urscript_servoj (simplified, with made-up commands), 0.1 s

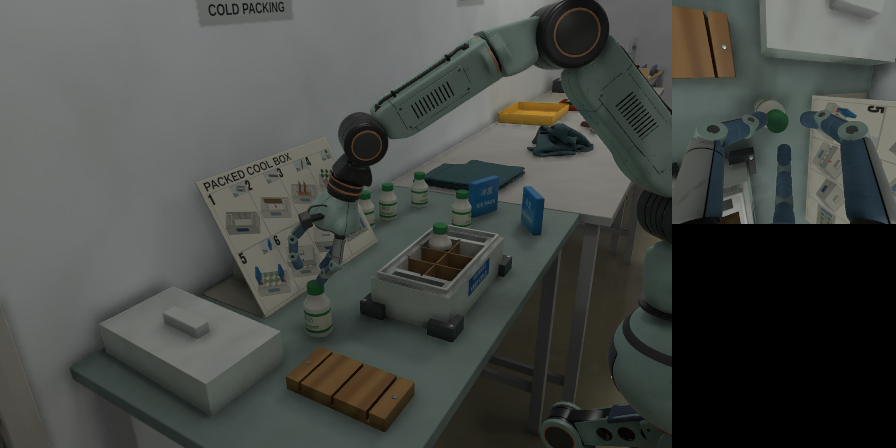R joints -36 22 88 -13 39 73, 498 353 137, 32 19 -93, 84 -51 18, 43, tips 0 -30 147, 26 15 146, -26 15 146. Torso joints 147. Base. Camera -36 1012 566, 55 -75 -38, -82 -57 -6
servoj([-0.6341, 0.3913, 1.5433, -0.2312, 0.6723, 1.2754])
rq_move(177)
set_thumb([0.000, -0.030, 0.147])
set_index([0.026, 0.015, 0.146])
set_middle([-0.026, 0.015, 0.146])
set_torso([0.147])
set_base([0.000, 0.000, 0.0000])

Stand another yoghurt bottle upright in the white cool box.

servoj([-0.6321, 0.4012, 1.5546, -0.2361, 0.6508, 1.2813])
rq_move(191)
set_thumb([0.000, -0.025, 0.146])
set_index([0.021, 0.012, 0.145])
set_middle([-0.021, 0.012, 0.145])
